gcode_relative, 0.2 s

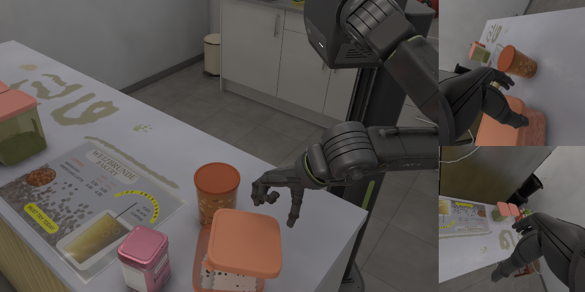R 473 29 1521, 0 0 -100, 100 0 0, 81, tips 13 -10 103, 18 89 104, 3 90 105, -11 90 102, -24 88 86. L 336 509 1146, 21 19 -96, -60 80 3, 63, tips 12 -1 105, 20 -77 106, 5 -77 105, -9 -34 56, -18 -33 50. Camera 483 978 1652, -7 -80 -59, -100 9 0

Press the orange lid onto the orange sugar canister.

T1 G91 G1 X0.3 Y0.3 Z-0.1
T2 G91 G1 X6.5 Y5.0 Z-8.0 A0.0 B0.0 C0.0 S63.3
